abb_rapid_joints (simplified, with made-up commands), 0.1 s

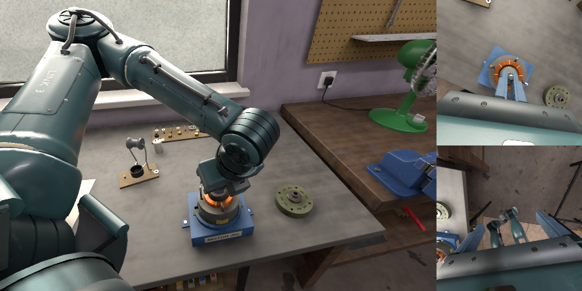R joints 109 65 -84 122 -71 104 -98, 350 -261 233, 1 0 -100, -37 -93 0, 110. L joints 116 41 -113 135 88 -95 -30, 345 206 138, 22 37 -90, 86 -50 0, 9. Torso joints 384. Base. Camera 100 47 476, 66 44 -61, 55 -83 0
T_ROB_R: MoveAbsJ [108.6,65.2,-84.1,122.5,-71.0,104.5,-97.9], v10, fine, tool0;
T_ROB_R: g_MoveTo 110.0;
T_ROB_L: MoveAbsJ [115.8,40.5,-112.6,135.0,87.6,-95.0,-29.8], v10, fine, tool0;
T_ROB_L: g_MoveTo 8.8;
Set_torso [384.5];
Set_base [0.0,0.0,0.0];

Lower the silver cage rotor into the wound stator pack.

T_ROB_R: MoveAbsJ [108.7,65.0,-84.1,122.2,-70.9,104.6,-97.9], v20, fine, tool0;
T_ROB_L: MoveAbsJ [113.9,40.3,-115.4,135.0,84.3,-92.7,-28.9], v150, fine, tool0;
T_ROB_L: g_MoveTo 0.4;
Set_torso [383.4];
Set_base [0.1,0.0,0.0];
